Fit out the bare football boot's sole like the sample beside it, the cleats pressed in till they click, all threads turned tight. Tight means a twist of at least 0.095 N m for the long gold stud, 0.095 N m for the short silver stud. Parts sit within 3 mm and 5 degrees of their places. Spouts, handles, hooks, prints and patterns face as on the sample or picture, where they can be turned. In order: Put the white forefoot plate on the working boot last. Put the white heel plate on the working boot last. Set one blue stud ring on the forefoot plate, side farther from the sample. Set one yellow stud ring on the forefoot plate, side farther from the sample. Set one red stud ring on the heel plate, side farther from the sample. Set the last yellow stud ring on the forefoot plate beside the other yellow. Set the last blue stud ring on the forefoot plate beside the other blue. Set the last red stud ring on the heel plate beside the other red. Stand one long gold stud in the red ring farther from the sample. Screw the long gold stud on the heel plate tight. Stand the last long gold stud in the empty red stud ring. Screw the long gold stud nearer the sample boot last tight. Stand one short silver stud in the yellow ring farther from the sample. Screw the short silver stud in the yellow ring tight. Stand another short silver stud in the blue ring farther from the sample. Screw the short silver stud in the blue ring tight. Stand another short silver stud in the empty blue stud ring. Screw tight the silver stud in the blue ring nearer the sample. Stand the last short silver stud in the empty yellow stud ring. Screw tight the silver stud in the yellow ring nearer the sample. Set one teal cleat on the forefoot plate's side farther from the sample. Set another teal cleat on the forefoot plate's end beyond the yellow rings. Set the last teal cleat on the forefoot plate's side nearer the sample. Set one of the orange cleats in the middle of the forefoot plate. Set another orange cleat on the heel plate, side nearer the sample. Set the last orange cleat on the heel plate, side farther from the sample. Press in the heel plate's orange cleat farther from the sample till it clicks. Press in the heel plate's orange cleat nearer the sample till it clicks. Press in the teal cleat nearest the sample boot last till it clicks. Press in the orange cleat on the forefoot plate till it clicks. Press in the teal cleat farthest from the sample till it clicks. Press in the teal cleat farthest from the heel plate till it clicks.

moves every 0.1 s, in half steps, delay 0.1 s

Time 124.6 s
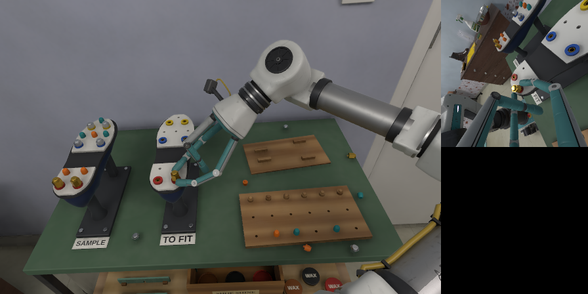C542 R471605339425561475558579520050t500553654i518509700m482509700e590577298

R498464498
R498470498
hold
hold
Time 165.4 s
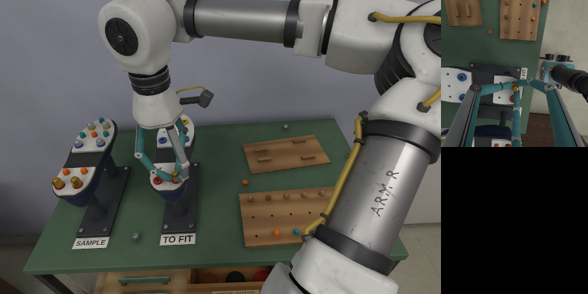C542 R470606340500600499460499408011t500489699i513502699m494510699e556539315

Rt501522491i465498486m515470488
hold
Rt501513495i478498493m512487494
R500494496t500502499i496500499m502497499
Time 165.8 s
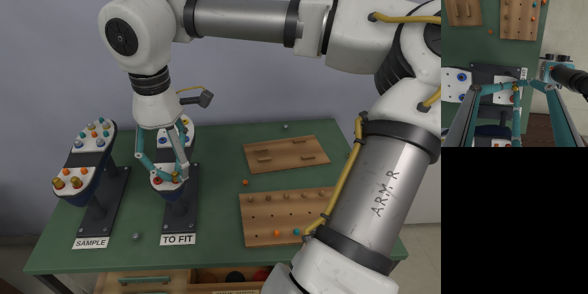C542 R470606340500600499460499408011t500489699i513502699m494510699e556539315

Rt500499500i501500500m499500500
Rt500499500i501501500m498500500
Rt500499500i501501500m498500500
Rt500498500i502502500m498500500
Rt500495500i503504500m495500500
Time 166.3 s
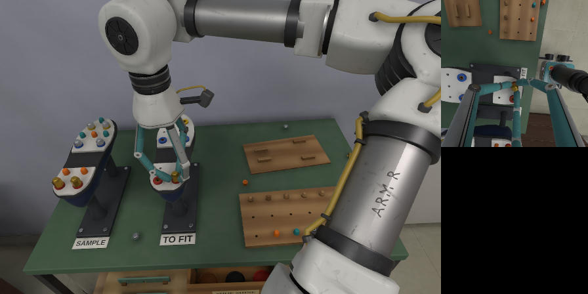C542 R470606339500600499460499408016t500486699i515503699m491512699e556539315

Ri502504500m495499500
Ri500504500m495499500
Rm497499500
Rm498499500
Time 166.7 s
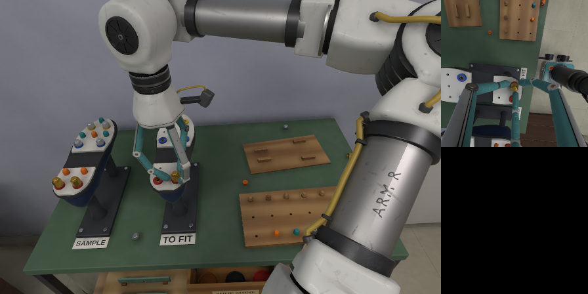C542 R470606339500600499460499408024t500481699i517507700m486511699e556539315

Ri500501500
R498496498
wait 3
R498498498500470500500
R498498498500438500500
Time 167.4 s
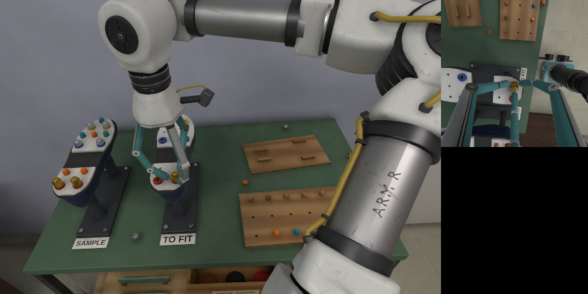C542 R470606339500600499460499408025t500481699i516509700m484510699e556539315

R498498498500410500500
R498498498500404500500e507528518
R498498498502428502500
R498498496502458500500
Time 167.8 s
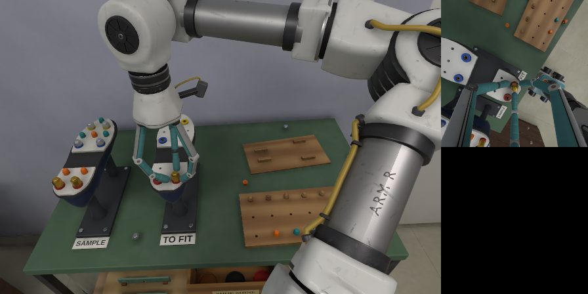C542 R470606339500600499504499400025t500481700i516509700m484510699e556542318

hold
R498498498
hold
hold
